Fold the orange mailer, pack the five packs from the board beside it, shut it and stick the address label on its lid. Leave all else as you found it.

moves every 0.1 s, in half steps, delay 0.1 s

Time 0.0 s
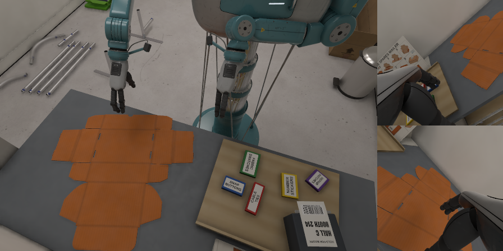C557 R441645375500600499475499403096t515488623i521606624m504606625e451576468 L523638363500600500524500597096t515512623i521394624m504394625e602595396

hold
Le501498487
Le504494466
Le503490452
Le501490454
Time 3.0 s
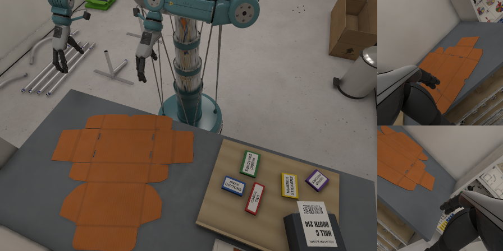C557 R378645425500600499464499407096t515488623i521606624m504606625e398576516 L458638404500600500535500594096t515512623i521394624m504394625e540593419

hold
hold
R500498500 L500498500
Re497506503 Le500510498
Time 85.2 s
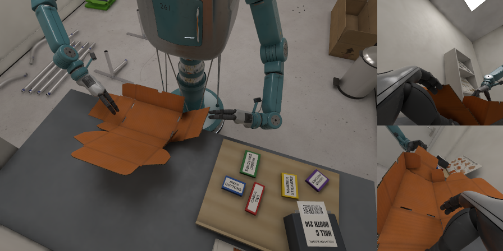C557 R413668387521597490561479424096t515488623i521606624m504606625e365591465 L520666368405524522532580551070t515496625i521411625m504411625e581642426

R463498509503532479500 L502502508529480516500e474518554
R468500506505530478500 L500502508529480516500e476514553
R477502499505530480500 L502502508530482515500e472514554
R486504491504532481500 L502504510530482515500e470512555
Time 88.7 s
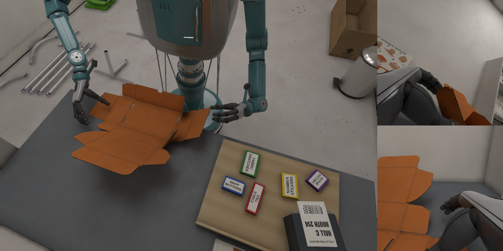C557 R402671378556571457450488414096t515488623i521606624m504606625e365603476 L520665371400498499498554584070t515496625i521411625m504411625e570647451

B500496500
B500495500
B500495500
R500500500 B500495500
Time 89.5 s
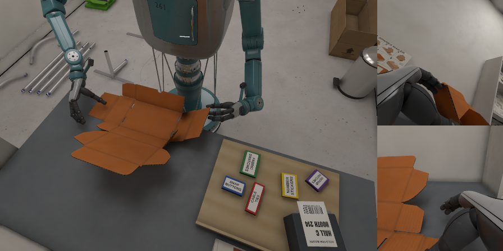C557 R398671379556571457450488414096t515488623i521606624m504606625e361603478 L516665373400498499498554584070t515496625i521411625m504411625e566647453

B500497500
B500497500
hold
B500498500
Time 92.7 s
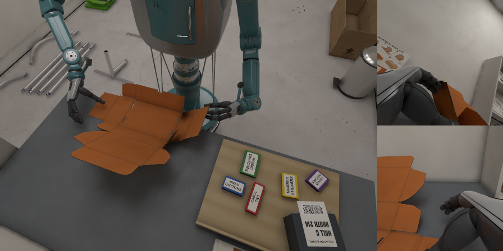C557 R398671379557570457449488414096t515488623i521606624m504606625e359603477 L514665374400498499498554584070t515496625i521411625m504411625e564647453

R542520479498500500500 L500500500500498502500
R526526488 L497502505508492506500
R511530493500498500500 L496506509513488509500
R509520496500486500500 L496504507508490508500
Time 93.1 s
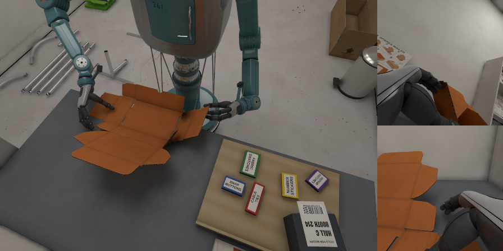C557 R406676375556570456450488415096t516487623i521606624m504606625e363608471 L514665374400496497495552585070t515496625i521411625m504411625e562647455

R513514493500476500500t495502500 L498502500503496503500
R517512492499472502500t492502500 L500502498
R517510494499472502500t490503500
R512510499499482502500t489504501
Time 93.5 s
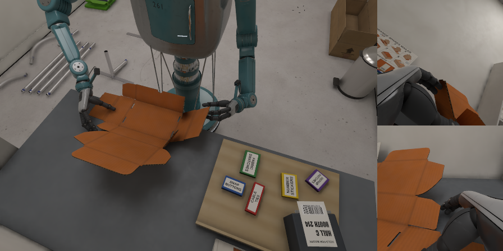C557 R408677373563570466462489408096t522485622i521606624m504606625e364610469 L513666374401493492490548587070t515496625i521411625m504411625e560647458

Rt487504500
Rt486504500
Rt485504500
Rt486504500
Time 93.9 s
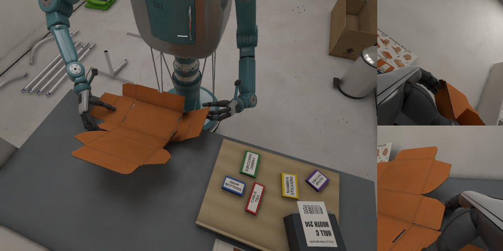C557 R409677373566570471469490405096t521487623i521606624m504606625e365611468 L513666375401493492490548587070t515496625i521411625m504411625e560647458

Rt486504500
Rt484504500
hold
Rt481505499
R502510501495498503500t480505499 L498500500
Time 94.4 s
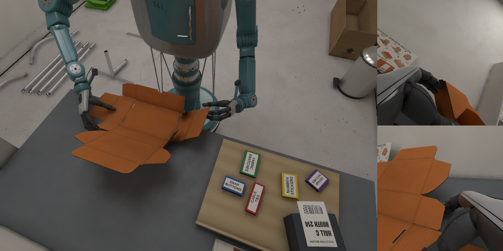C557 R409677373566570471469490405096t521487623i521606624m504606625e365611468 L513666375401493492490548587070t515496625i521411625m504411625e560647458

R508508500491486504500 L483496504498502499500
R514506499487472507500t480506498 L460494512493506496500
R516504498479468507500 L445492518490508492500
R515502501473468507500 L441492519490506492500
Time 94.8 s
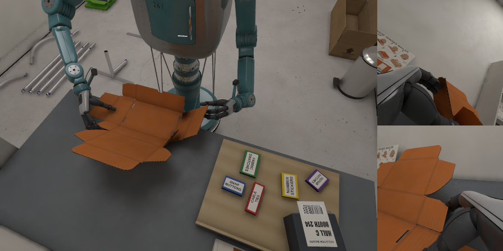C557 R411677372568569475478488403096t519487623i521606624m504606625e367614469 L509665376400494495492550586070t515496625i521411625m504411625e559647458

R512502505473468507500t486507500 L447498519500498500500
R511504503474466504500t488506500 L455508517514488507500i500500501
R513506501480462503500t485505499 L461514518523482511500e462494548
R516508500484460502500t490504500 L465514517525480510500e468490547
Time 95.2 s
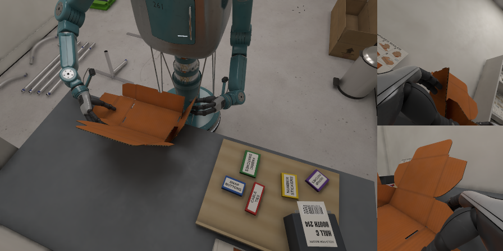C557 R415675373573567483503473404096t520488623i521606624m504606625e375624468 L497665380401494491489548587070t515496625i521410625m504411625e551647466

R516506500486462501500t486503499i501499500 L476508510510484508500i501501500e476494527
R513506503486466501500t487503499 L486498501488486503500e485500499
R513508501488468501500t488502499i501497501 L494492493475488500500e492506483
R513508501490468500500t489501499i501496501 L496490493471490499500i500501500e494508477
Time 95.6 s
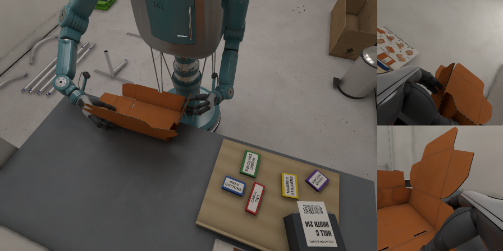C557 R418674373575566496524468409096t522490623i521605624m504606625e378625461 L493666382403489480477543587070t515496625i521410626m504411625e547646469

R513510503492468502500t490501498i500495501 L498492492469490499500t500501500e497510472
R514510505494466501500t490500498i500495501 L498492492469488499500t500496500i500503500m500502500e499508469
R511508503496474501500i500493502 L496494493471488501500t499494500i500504500e496508466
Rt488500499 L496496491472488503500m500502500e493508461
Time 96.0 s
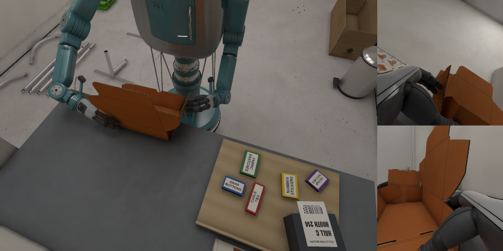C557 R421674374575566512543465417096t524490623i520602624m504606625e384623450 L493664380404485475471561573070t516497625i521411626m504411625e547648463

Rt489501499i502492502 L496498493480492503500t499494500i500503500m500503500e492508469
Rt490502500i502491502 L497500497490496500500t499494500i500503500e496504484
Rt490503500 L500500498t498494500i500503500m500503500
Rt490503500i502490502
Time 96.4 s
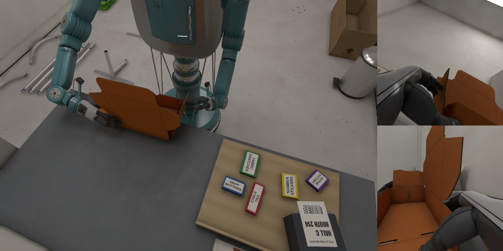C557 R421674374574565514546465419096t523490622i520600625m504606625e385622447 L493663379406480471466571562064t517493625i521414625m504414625e545649458

Ri502490502 Lt498497500
hold
Lt498498500i500501500
Ri503491502
Lt498499500
hold
Li501500500m500499500
Lt498499500
hold
Lt498500500
hold
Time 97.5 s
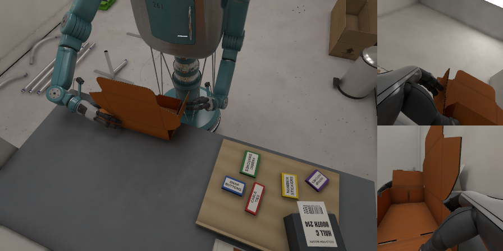C557 R421674374574566514546465418096t522491623i521599626m504606625e385622447 L493663379406480471466571562063t517493625i521415625m504415625e546649457

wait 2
L492498502493506489500
L486494503485512479500
L484492502481514474500
L484492502481514474500
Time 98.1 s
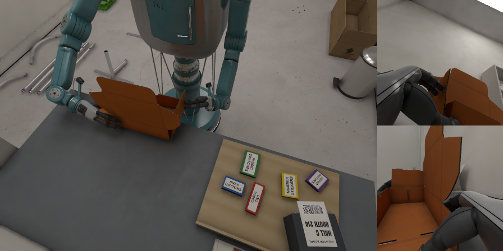C557 R421674374574566514546465418096t522491623i521598626m504606625e385622447 L491663380403487477476578558063t517493625i521415625m504415625e548649456

L483490504483514473500
L481490505483514471500
L483492504484510469500
Ri501492502 L483494504486508468500t499501500i500497500m500496500e538492495
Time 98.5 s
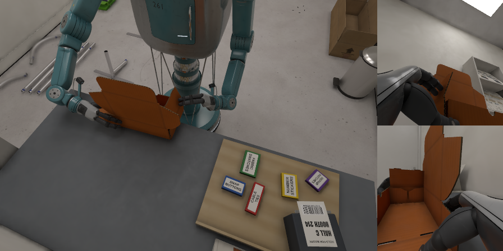C557 R421674374574566514547465419096t522490622i521598626m504606625e385622447 L488662381401506487499587550063t517493625i521414625m504415625e555649454

L483496504486504468500t498499500i500501500m501500500e537492499
L483496504486500468500e534490504
L481496505488498468500
L483498506489498470500
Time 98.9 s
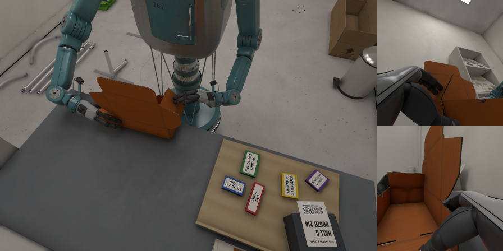C557 R421674374574566514547465419096t522490622i521598626m504606625e385622447 L486661382405527488520589541065t517494625i521414625m505414625e563647454

Ri501493501 L488500503493498479500
L492500502
Ri501494501
hold
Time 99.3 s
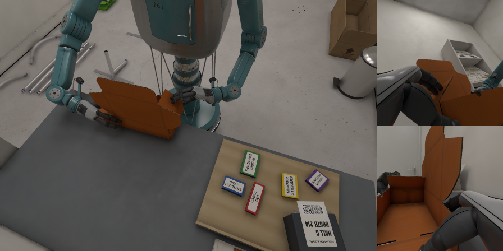C557 R421674374574566515547465419096t522490622i521598626m504606625e386622447 L485661382409538485530587538064t517494625i521415625m505415625e567645456

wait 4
Ri501493501
hold
hold
L492502502496502491500
Ri501492502 L487502505492502477500
L485502508490502467500
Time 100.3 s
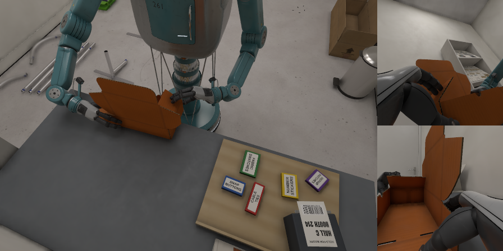C557 R421674374574566515547466419096t522490622i521598626m504606625e386622446 L484661382410540485532587537064t517494625i521415625m505415625e568645455

L486500510490502465500
L486500510490504465500
L489502507492506465500m499501500e568466434
L490502502493506465500e576454405
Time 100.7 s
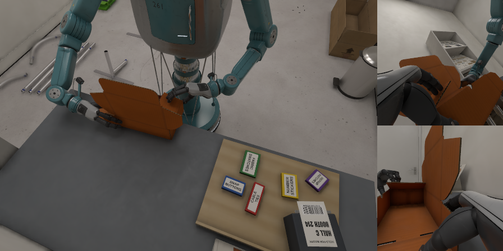C557 R421674374574566515547466419096t522490622i521598626m504606625e386622446 L482662384421559483553579530064t515494625i521415625m505415625e577641451

L494504499496508466500e566446391
Ri501493501 L496502501497508470500i500499500e543452407
L498502500497510470500
L498502499498510467500
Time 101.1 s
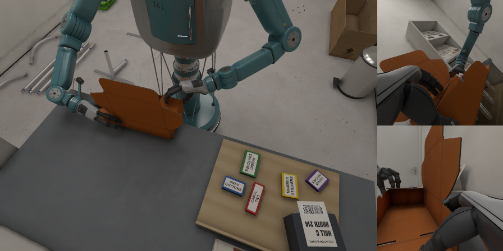C557 R421674374574566515547466419096t522490622i521598626m504606625e385622446 L481663384437576484572565524063t515493625i521415625m504415625e590631431

L499502494502510467500
L500502492504510466500
L504502491504512464500
L504500491504516466500
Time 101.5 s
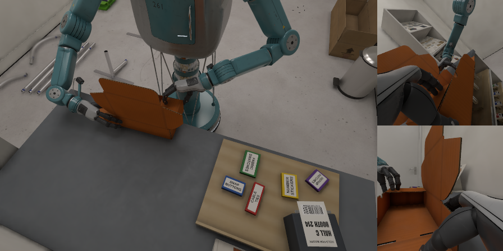C557 R421674374574566515548466419096t522490622i521598626m504606625e386622446 L482664384456589488587546518063t516493625i521414625m504415625e587633427

L503502489503520470500
Ri501492502 L503504487504524474500t500502499i500497500m500498500
L503506487503530479500t500503499m500497500
L501506485502534483500t500503500i500497500m500496500
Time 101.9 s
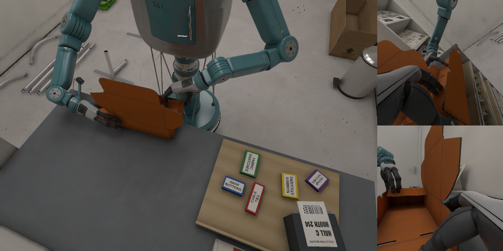C557 R421674374574566515547466419096t522490622i521598626m504606625e385622446 L483664382475597495597525506064t515493625i521414625m504413625e582632415

L499506488501534487500
L497506488501534487500
Ri501493501 L499508488501534487500
Ri501494501 L499506488501530487500
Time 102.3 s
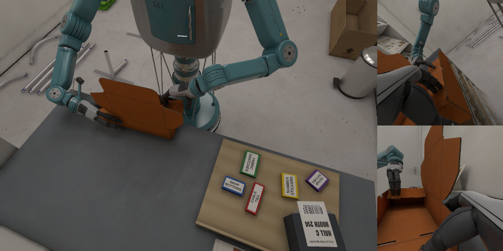C557 R421674374574566515547466419096t522490622i521598626m504606625e385622446 L484665380485599501597515482071t515496625i521411625m504409625e577629405

L499504494502518491500m500501501
L500502498
L500502500500502500500m501502501
Ri501495501 Li501501500
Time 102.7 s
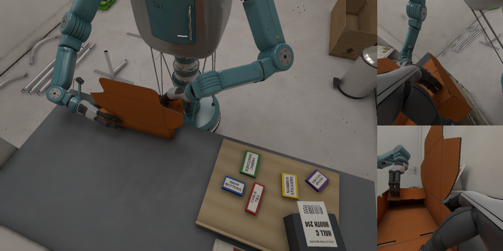C557 R421674374574566515547466419096t522490622i521598626m504606625e385622446 L484666379491600504594510468071t515496625i521410625m504409626e572628399

hold
Li500502501m500501500
L498502500t500495499i500508500m500500499
L494500501500500502500t500489500i500501500
L490500502501500504500t500489500i500499500m500499500
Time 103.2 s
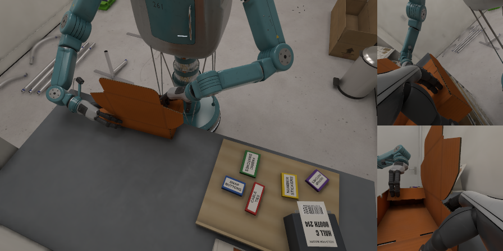C557 R421674374573566515548466419096t522490622i521598626m504606625e385622446 L484666379490599503594511467067t515493624i521413625m504410625e572628400

Ri500495501 L490504502501500504500t500499500i500501500m500501500
L494508501t500499500i500506500m500503500
L498512500500500498500t500498500i500508500m500505500
L501514498t500496500m500504500
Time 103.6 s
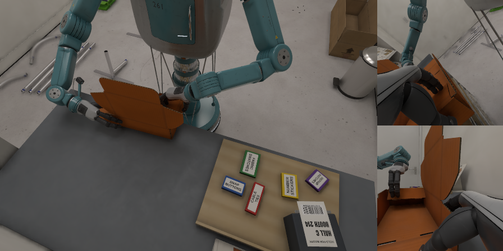C557 R421674374573566515548466419096t522490622i521598626m504606625e385622446 L482666379488599504594513468059t515487624i521415625m504411625e571629400

L503514497499500496500t500496500i500506500m500504500
L503512497t500496500i500506500m500504500
Lt500496500m500504500
Lt500496500i500506500m500503500
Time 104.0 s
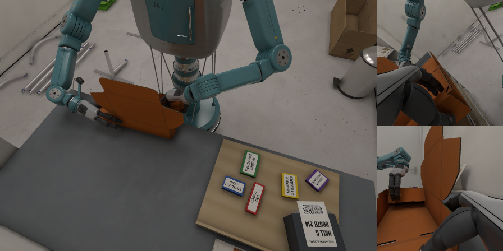C557 R421674374573566515548466419096t522490622i521598626m504606625e385622446 L483669379490599504594511467050t515482624i522419626m504416625e571629400

Lt500496499i499506499m500503499
L500500500t500496499i499507499m500503499
L500502500t500496499m500503500
L504506499500500498500
